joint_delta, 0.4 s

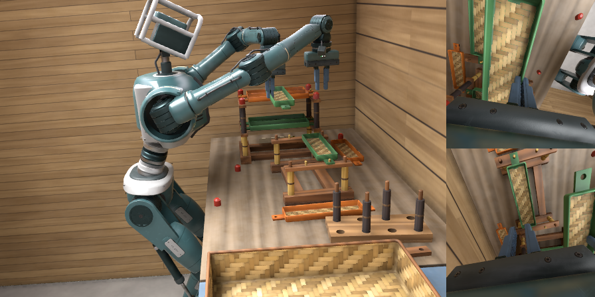R joints 113 -1 -86 33 -79 111 -56, 568 -48 1152, 0 0 -100, -100 -6 0, 18. L joints 125 18 -97 93 124 -93 -13, 395 26 1119, -1 0 -100, -100 -5 1, 3. Torso joints 353. Base. Camera 272 -1648 1478, -4 95 -31, 100 1 -8

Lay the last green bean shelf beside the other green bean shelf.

R501498500496500501498500 L411375445419432594518497 T499 B500500500
